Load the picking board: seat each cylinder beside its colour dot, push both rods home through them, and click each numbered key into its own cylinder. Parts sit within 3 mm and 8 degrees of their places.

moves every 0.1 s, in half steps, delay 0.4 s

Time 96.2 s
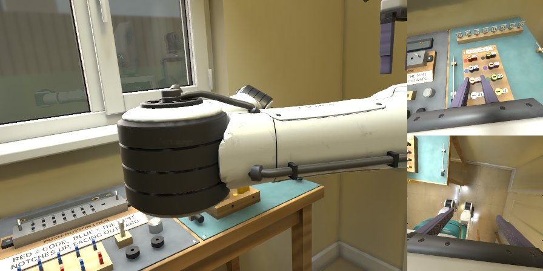C512 R629508437500600500584500554128e697471446 L500569410468581550585500553033e494514307

L493434487476498487500
L492432477470498482500e498458535
L490446465468500479500e500464528
L486462455468500479500
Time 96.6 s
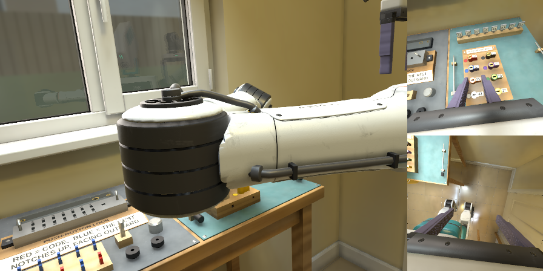C512 R629508437500600500584500554128e697471446 L500567410470582548584500554039e494513307

L482486448468500479500
L480506446468500482500
L483528449468500482500
L486544455468498482500
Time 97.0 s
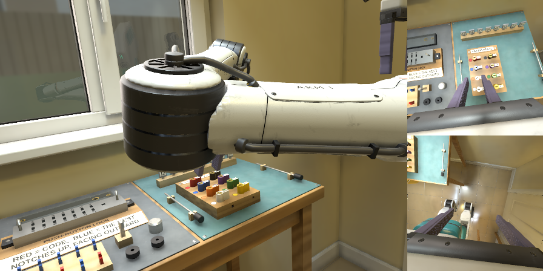C512 R629508437500600500584500554128e697471446 L498553404483595527584500554039e493505314

L486562463468498482500
L489572472469500480500
L494560483477500486500
L497540494489498494500
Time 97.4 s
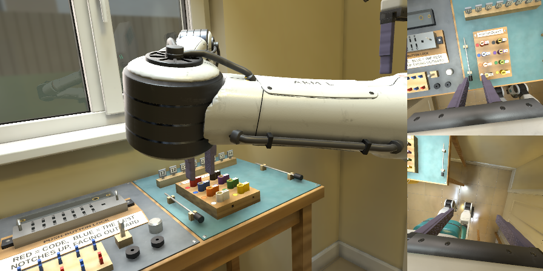C512 R629508437500600500584500554128e697471446 L494555392498600503584500554039e493505318

L499518499496500499500
L500506500
hold
L500500500
